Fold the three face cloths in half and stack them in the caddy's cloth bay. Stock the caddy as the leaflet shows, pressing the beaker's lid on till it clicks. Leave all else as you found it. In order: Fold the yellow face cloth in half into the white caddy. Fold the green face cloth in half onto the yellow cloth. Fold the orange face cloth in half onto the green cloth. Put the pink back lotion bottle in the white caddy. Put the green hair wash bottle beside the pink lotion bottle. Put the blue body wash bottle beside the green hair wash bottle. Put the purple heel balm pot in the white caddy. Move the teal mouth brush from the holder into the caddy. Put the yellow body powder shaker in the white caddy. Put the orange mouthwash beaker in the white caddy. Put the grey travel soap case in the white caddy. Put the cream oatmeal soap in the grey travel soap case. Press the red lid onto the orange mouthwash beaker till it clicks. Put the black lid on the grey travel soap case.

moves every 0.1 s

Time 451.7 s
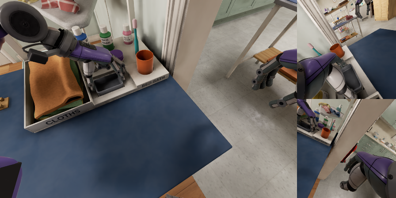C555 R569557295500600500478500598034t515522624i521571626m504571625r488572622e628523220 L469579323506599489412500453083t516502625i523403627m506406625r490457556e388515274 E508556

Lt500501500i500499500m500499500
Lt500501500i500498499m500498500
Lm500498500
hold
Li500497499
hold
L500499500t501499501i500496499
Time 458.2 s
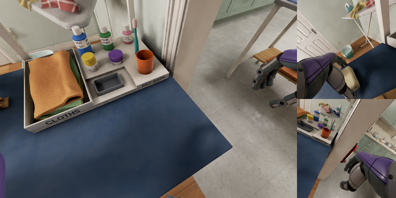C556 R567558293500600500479500598034t515522624i521571626m504571625r488572622e625525218 L353581313500600500553500415090t515506624i524402625m506400625r490460566e377548219 E508556

Li500506500
Lt500495500i500506500m500505500
Lt500495500i500506500m500505500
Lt500495500i500506500m500505500
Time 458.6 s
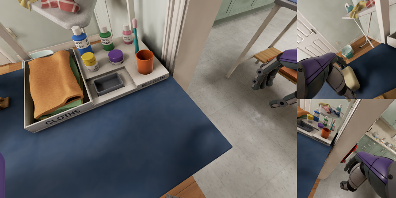C556 R567558293500600500479500598034t515522624i521571626m504571625r488572622e625525218 L353581313500600500553500415075t515499624i524410625m506407625r490460566e377548219 E508556

Lt500495500i500506500m500505500
Lt500495500i500501500m500505500
Lt499500500m500505500
Lm500505500
Lt500495500i500503500m500501499
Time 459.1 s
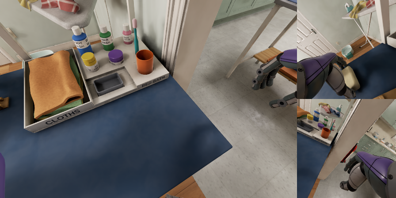C556 R567558293500600500479500598034t515522624i521571626m504571625r488572622e625525218 L353581313500600500553500415070t515497624i524412625m506413626r490460566e377548219 E508556

Lt501488500i500506500m500503499r500500498
Lt501483500i499508500m500505499r500500497
Lt501484500m500507500
Lt501484499i499509500m500508499r500500497
Lr500500497
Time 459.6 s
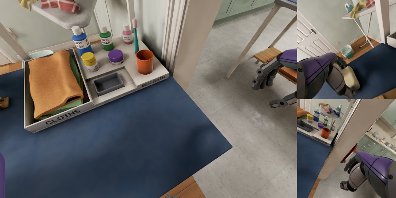C556 R567558293500600500479500598034t515522624i521571626m504571625r488572622e625525218 L353581313500600500553500415067t515495624i524412625m506412625r490460562e377548219 E508556

Lm500508499
Lr500499497
L500497500
L500494500
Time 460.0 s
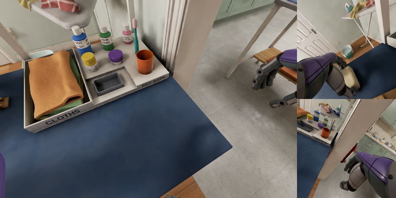C556 R567558293500600500479500598034t515522624i521571626m504571625r488572622e625525218 L353581313500600500553500415067t515495624i524413625m506412625r490459559e377548219 E508556

L501490500r500499498
L501488500
L502485500
L502485500r500499499
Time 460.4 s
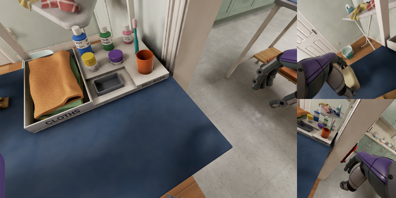C556 R567558293500600500479500598034t515522624i521571626m504571625r488572622e625525218 L353576313500600500553500415067t515495624i524413625m506412625r490458557e377547220 E508556

L501490499
hold
L500499500
hold
L501499500
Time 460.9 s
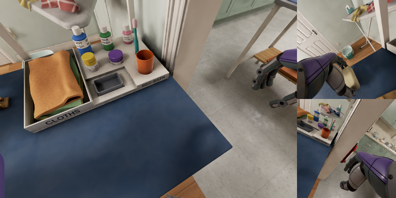C556 R567558293500600500479500598034t515522624i521571626m504571625r488572622e625525218 L353574313500600500553500415067t515495624i524413625m506412625r490457556e377546220 E508556

L507494499500504500500
L515488498500508500500
L520484497500511500500
L522483497500511500500
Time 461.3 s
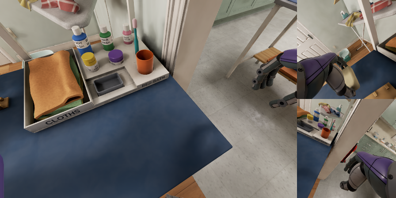C556 R567558293500600500479500598034t515522624i521571626m504571625r488572622e625525218 L360569312499600500543500410067t515495624i524413625m506412625r490457556e377547220 E508556

L523484498500511500500
L524486498500512499500
L527488499500513499500
L529491499500514500500
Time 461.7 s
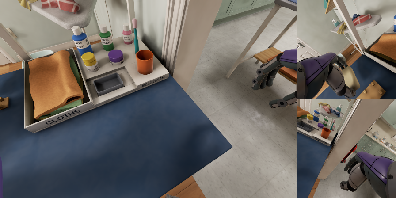C556 R567558293500600500479500598034t515522624i521571626m504571625r488572622e625525218 L370563311500600501527501404067t515495624i524413625m506412625r490457556e377547220 E508556

L532494500499515500500e499496500
L533496500499515499500
L533496500500515499500
L534496500500515500500
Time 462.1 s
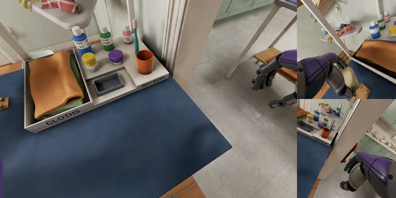C555 R569557295500600500478500598034t515522624i521571626m504571625r488572622e628523220 L386560312500600500506500400067t515495624i524413625m506412625r490457556e379545221 E508556

L535496500500516500500
L534497500500515499500
L534497500500515499500
L534496500500515500500
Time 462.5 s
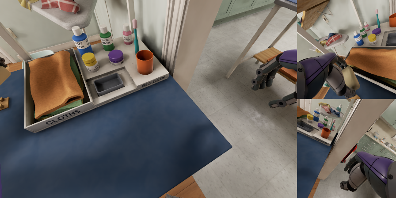C555 R569557295500600500478500598034t515522624i521571626m504571625r488572622e628523220 L400559312500600500484500401067t515495624i524413625m506412625r490457556e379544223 E508556

L535496501500516500500
L535497501500516499500
L537498502500516499500
L538499502500516500500
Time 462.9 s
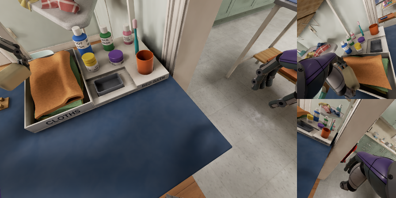C555 R569557295500600500478500598034t515522624i521571626m504571625r488572622e628523220 L415558312500600500462500408067t515495624i524413625m506412625r490457556e378541228 E508556

L540499504500517500500
L541500504500518499500
L541500505500518499500
L540500504500517499500
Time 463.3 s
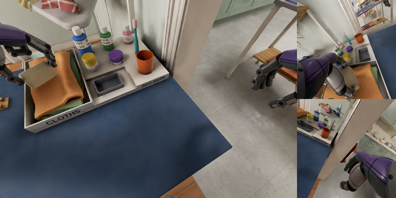C555 R569557295500600500478500598034t515522624i521571626m504571625r488572622e628523220 L432558314500600500440500420067t515495624i524413625m506412625r490457556e376535237 E508556

L541500504500517500500
L541500504500517500500
L540501505500517499500
L538502506500517499500
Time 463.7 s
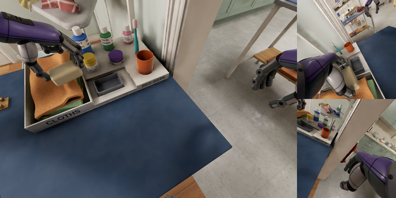C555 R569557295500600500478500598034t515522624i521571626m504571625r488572622e628523220 L449559316500600499422499438067t515495624i524413625m506412625r490457556e377524249 E508556

L534504507500513499500
L530506507500508499500e509483526
L527508508501505499500
L525509509501505500500
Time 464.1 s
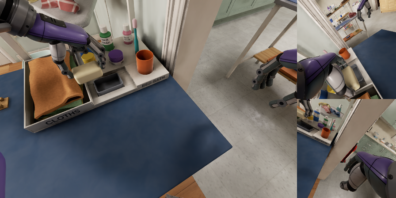C556 R567558293500600500479500598034t515522624i521571626m504571625r488572622e625525218 L459563318500600500415500448067t515495624i524413625m506412625r490457556e379516260 E508556

L522509509500505500500
L520509508500505500500
L514509505
L509509503
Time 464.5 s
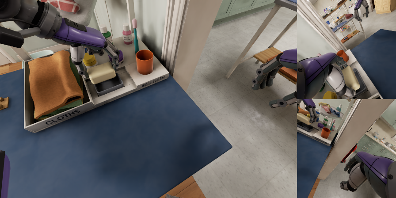C556 R567558293500600500479500598034t515522624i521571626m504571625r488572622e625525218 L467567321499600500412499453067t515495624i524413625m506412625r490457556e384512268 E508556

L505509502
L502509501
L501509501
L500509500
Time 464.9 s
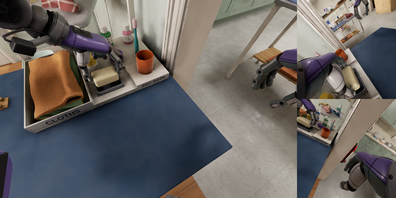C556 R567558293500600500479500598034t515522624i521571626m504571625r488572622e625525218 L468570321500600500412500453067t515495624i524413625m506412625r490457556e385512270 E508556

L500506500
hold
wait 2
L500501500
L500503500
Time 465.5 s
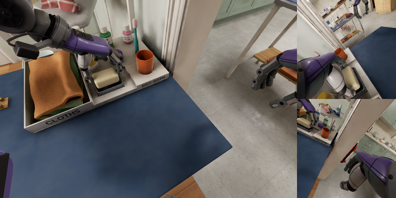C556 R567558293500600500479500598034t515522624i521571626m504571625r488572622e625525218 L468572321500600500412500453067t515495624i524413625m506412625r490457556e385512270 E508556

L500504500
L500505500
L500505500
L500505500
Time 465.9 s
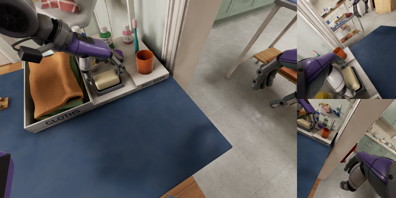C556 R567558293500600500479500598034t515522624i521571626m504571625r488572622e625525218 L468574321500600500412500453067t515495624i524413625m506412625r490457556e385513271 E508556

L500505500
L500505500
L500504500
L500502500
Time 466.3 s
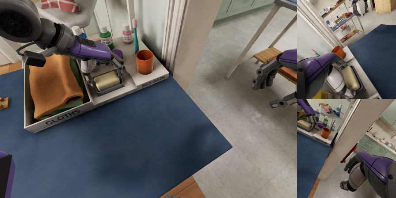C556 R567558293500600500479500598034t515522624i521571626m504571625r488572622e625525218 L468576321500600500412500453067t515495624i524413625m506412625r490457556e385513271 E508556

hold
hold
L500500500t500490500i500505500m500504500
Lt500498500i500501500m500501500
Lt500501500i500499500m500499500
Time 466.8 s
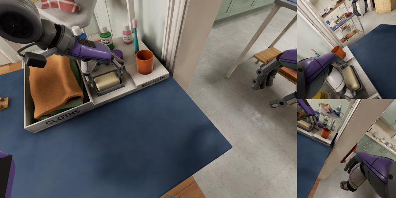C556 R567558293500600500479500598034t515522624i521571626m504571625r488572622e625525218 L468576321500600500412500453068t515495624i524412625m506412625r490457556e385513271 E508556

Lt500501500i500498500m500499500
Lt500502500i500498500m500498500
Lt500502500i500497500m500497500
Lt500505500i500495500m500495500r500501503
